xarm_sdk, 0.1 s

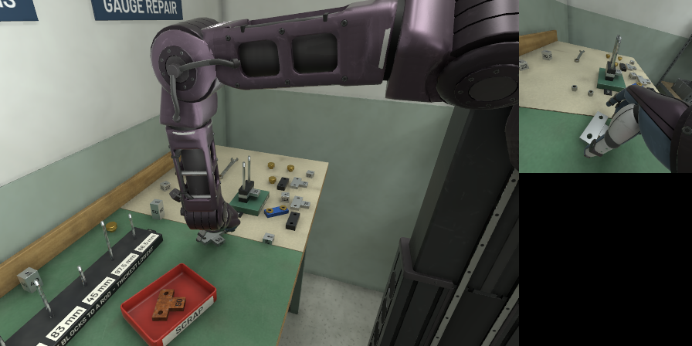R -96 -552 886, -17 -43 -88, -95 31 3, 51, tips 12 -4 105, 12 83 106, 5 37 62, -8 34 55, -18 32 50. Base. Camera 413 -270 1344, -84 -28 -47, -32 95 2
arm.set_servo_cartesian([-95.7, -552.3, 886.3, 177.8, -27.8, -107.1])
arm.set_gripper_position(543)
arm.move_thumb(12.4, -4.0, 104.8)
arm.move_index(12.4, 83.3, 105.5)
arm.move_middle(5.2, 36.8, 62.0)
arm.move_ring(-8.0, 33.9, 55.4)
arm.move_little(-17.7, 32.3, 50.2)
base.move(0.0, 0.0, 0.0)

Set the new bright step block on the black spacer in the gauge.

arm.set_servo_cartesian([-95.0, -551.6, 883.6, 179.6, -28.0, -113.7])
arm.move_thumb(12.5, -4.1, 104.8)
arm.move_index(12.5, 82.8, 105.5)
arm.move_middle(5.2, 36.5, 61.4)
arm.move_ring(-8.1, 33.9, 55.0)
arm.move_little(-18.0, 32.8, 49.6)
